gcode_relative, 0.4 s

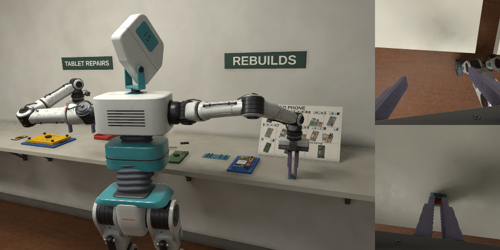R 150 -707 25, 0 0 -100, -21 -98 0, 13. L 269 410 179, 0 0 -100, 0 -100 0, 128. Base. Camera -1305 -526 616, 95 20 -24, 20 -98 -4

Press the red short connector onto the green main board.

T1 G91 G1 X10.1 Y13.8 Z33.2 A0.0 B0.0 C0.0 S8.5
